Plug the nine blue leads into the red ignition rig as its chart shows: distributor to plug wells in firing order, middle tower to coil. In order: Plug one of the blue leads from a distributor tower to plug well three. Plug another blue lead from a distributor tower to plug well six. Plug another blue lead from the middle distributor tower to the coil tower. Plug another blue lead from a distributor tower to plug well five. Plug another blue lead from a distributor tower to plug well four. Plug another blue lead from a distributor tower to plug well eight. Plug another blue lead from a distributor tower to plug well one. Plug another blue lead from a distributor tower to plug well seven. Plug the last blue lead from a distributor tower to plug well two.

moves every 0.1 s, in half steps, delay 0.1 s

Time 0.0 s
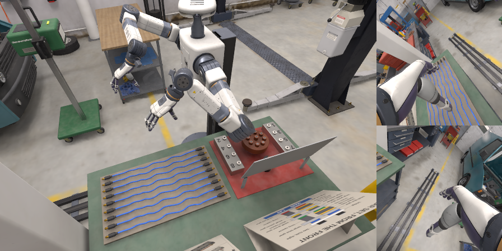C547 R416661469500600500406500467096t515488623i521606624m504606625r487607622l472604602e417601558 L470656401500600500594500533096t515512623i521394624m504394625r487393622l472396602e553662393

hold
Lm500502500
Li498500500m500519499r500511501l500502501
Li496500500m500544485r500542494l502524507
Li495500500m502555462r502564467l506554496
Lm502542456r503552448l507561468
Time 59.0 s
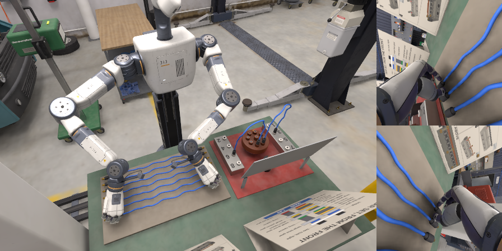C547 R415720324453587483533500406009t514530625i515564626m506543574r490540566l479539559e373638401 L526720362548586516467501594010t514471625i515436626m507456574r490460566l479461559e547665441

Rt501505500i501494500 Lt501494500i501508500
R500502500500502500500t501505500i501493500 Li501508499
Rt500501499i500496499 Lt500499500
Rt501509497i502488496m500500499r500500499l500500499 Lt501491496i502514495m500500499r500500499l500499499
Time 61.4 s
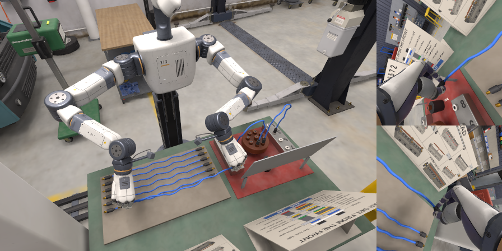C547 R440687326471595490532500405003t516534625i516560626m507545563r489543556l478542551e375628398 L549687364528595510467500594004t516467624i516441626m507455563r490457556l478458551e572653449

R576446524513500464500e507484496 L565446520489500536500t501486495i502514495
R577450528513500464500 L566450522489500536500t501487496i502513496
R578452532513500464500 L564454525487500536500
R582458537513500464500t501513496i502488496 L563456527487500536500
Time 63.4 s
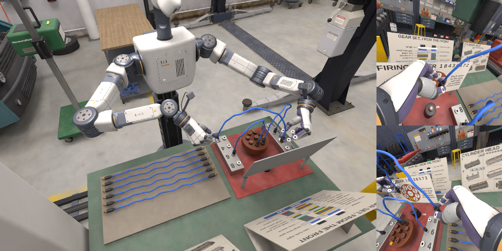C547 R528662382578560516520501402003t516534625i516560626m507545563r489543556l478542551e401641387 L595660377424560475469500595004t516467624i516441626m507455563r490457556l478458551e598661485

R583516576503510487500e607548497 L524516506497500511500
R585520573500510492500e613546504 L523522509498500507500
R584526571499512496500t500513496e621540512 L521528511
R586530569500512500500e625536522 L516534514500502500500
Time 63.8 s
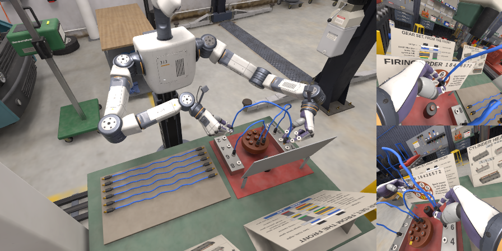C547 R545666397584554511513500401003t516534625i516560626m507545563r489543556l478542551e422650387 L600664379420554473469500595004t516467624i516441626m507455563r490457556l478458551e597663485

R588534562500512502500e623530530 L511540518
R590542553499512502500e618528540 L501548520501502498500
R592546545499512502500e609526546 L493556520
R591550532500510502500t501515495i503485495e595524550 L479564516
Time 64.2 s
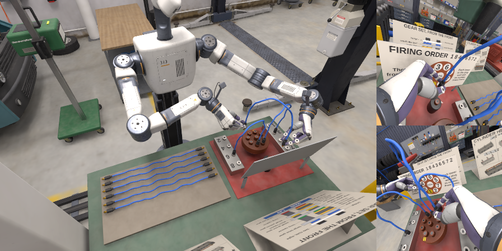C547 R563673409584554504505500400003t515534625i516560626m507545563r489543556l478542551e447657393 L601673382420555475470500595004t516467624i516441626m507455563r490457556l478458551e597666488

R584548520t501518493i503483493e578520546 L469568508
R566546508500502500500t501521492i503480492e555516538 L465562499
R545542499t502523491i504478491e534514526 L469554493
R522536496t502525490i504476490e515514517 L482544494
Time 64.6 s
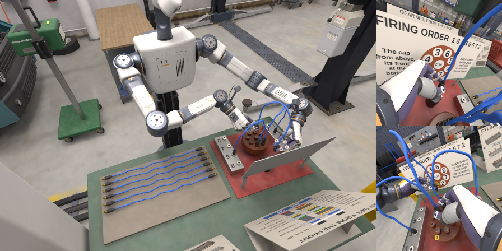C547 R579683413583555501501500400002t515535624i516559626m507545563r489543556l478542551e464661402 L596686384420555475470500595004t516467624i516441626m507455563r490457556l478458551e594673493

R506532499t503526489i502475489e504514509 L491538498
R500522500t507521492i493480490 L498520500
Rt513512496i496486494 L500506500
Rt515510498i499489496
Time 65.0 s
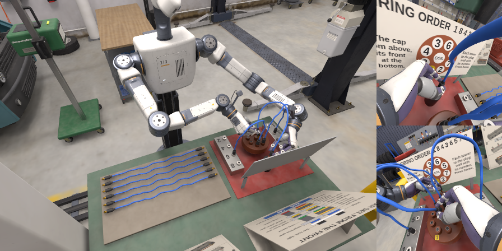C547 R581689412584555501501500400000t507538623i521558626m507545563r489543556l478542551e465664404 L594692383420555475470500595004t516467624i516441626m507455563r490457556l478458551e592676493

hold
Ri499488496 L500500500
Rt502514495i500489496
hold
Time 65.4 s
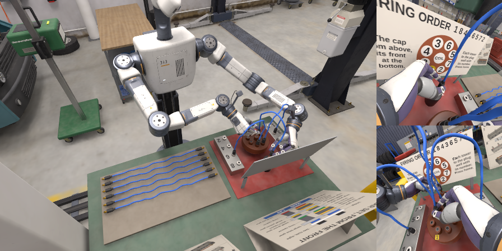C547 R581689412584555501501500400002t520535625i515560626m507545563r489543556l478542551e465664404 L594692383420555475470500595004t516467624i516441626m507455563r490457556l478458551e592676493

Rt498513496
hold
Rt497511496i502487496
hold
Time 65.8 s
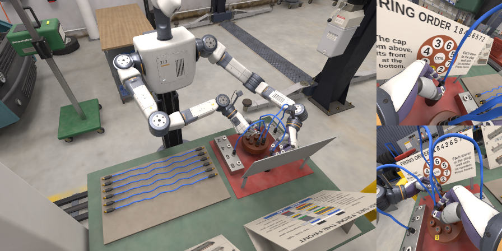C547 R581689412584555501501500400002t519535625i515560626m507545563r489543556l478542551e465664404 L594692383420555475470500595004t516467624i516441626m507455563r490457556l478458551e592676493

hold
hold
hold
hold
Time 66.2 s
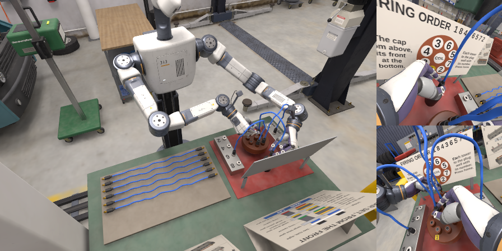C547 R581689412584555501501500400003t517535624i516560626m507545563r489543556l478542551e465664404 L594692383420555475470500595004t516467624i516441626m507455563r490457556l478458551e592676493

hold
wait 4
R500500500496500507500t499513496 L500502500496500499500
R498500500491500513500 L502504500491500498500
R500500500489500515500
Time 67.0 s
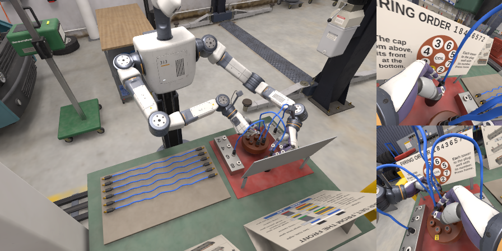C547 R581689412583556500501499400003t517535624i516560626m507545563r489543556l478542551e466664404 L594692383421555474470501595004t516467624i516441626m507455563r490457556l478458551e592676493

R500500500491500515500 L500502502t500487496
R500500500495500512500 L500500500498500500500
hold
hold
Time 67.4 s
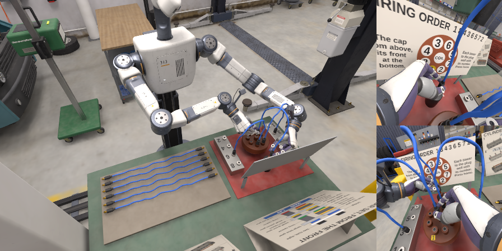C547 R581689412577564497501493400003t516535624i516560626m507545563r489543556l478542551e468661405 L594693383421555473470504595004t515466624i516441626m507455563r490457556l478458551e592677493

hold
hold
hold
hold
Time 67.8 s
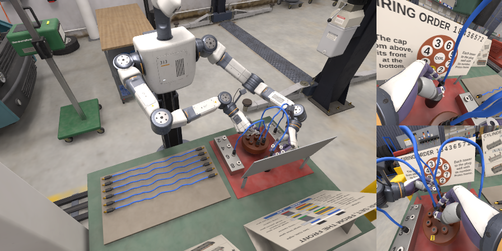C547 R581689412576564497501493400003t516535624i516560626m507545563r489543556l478542551e468661405 L594693383421554472470504595003t515466624i516441626m507455563r490457556l478458551e591677493

hold
R502502500500500498500 L498500500504500499500
R502502501 L498502499508500498500
R502506501 L500504498508500498500
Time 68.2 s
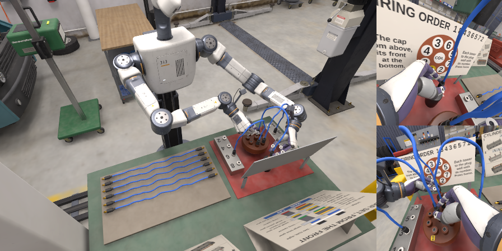C547 R581689412577564497501493400003t516535624i516560626m507545563r489543556l478542551e468661405 L594693383421555473470503595003t515466624i516441626m507455563r490457556l478458551e592677493

R500508502e500514506 L500508500
R500512500e496522509 L500512500
R500512500t499512496e496522509 L498512500
Re498514507 L500508500
